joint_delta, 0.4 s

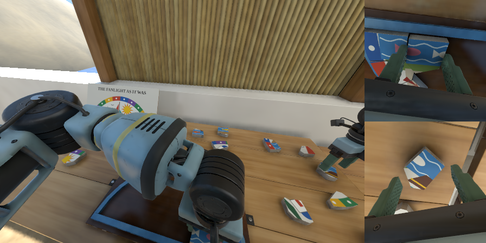R joints 139 65 -111 75 -82 86 -4, 548 -527 48, -1 0 -100, 21 -98 0, 75. L joints 133 6 -95 117 98 -82 -87, 331 -39 47, -1 0 -100, 28 96 0, 52. Torso joints 325. Base. Camera 229 6 425, 83 6 -55, 7 -100 0

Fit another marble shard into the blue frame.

L500500500500500500501515 B500500500
